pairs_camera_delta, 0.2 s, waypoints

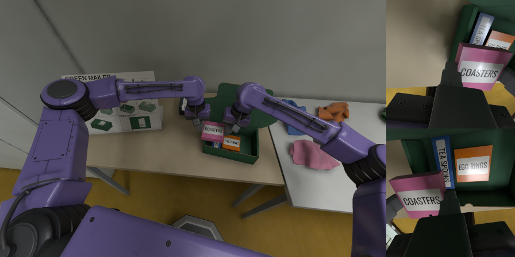R 147 16 610, -17 58 79, 97 26 1, 0. L 34 -3 625, 16 64 75, 97 5 -25, 0. Base. Head 13 52. Camera 616, 0 -62 -78

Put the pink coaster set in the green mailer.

R: position x=+55 y=-4 z=+2 rotation rx=+0.0 ry=+1.2 rz=+1.6 | L: position x=+60 y=-7 z=+3 rotation rx=+0.0 ry=+1.6 rz=+1.3 | base forward=+0 left=+0 turn_left=+0.0
